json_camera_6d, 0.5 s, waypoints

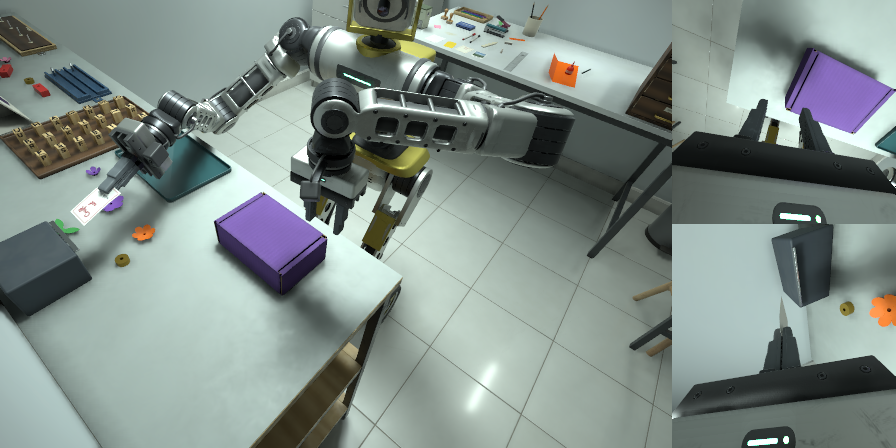R -409 -64 669, -41 81 -43, 11 51 86, 0. L -19 -7 635, -9 69 72, -85 -42 30, 45. Base. Camera 618, 9 -69 -72
{"right": {"position": [-0.409, -0.064, 0.669], "rotation": [-0.905, -0.307, 0.294, 0.107, 0.506, 0.856], "gripper": 0.000}, "left": {"position": [-0.019, -0.007, 0.635], "rotation": [-0.512, 0.591, -0.624, -0.855, -0.424, 0.300], "gripper": 0.045}, "base": [0.000, 0.000, 0.000]}

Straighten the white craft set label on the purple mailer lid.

{"right": {"position": [-0.298, -0.073, 0.676], "rotation": [-0.904, -0.295, 0.311, 0.153, 0.457, 0.876], "gripper": 0.000}, "left": {"position": [-0.043, -0.016, 0.619], "rotation": [-0.561, 0.559, -0.610, -0.823, -0.457, 0.338], "gripper": 0.000}, "base": [0.000, 0.000, 0.000]}
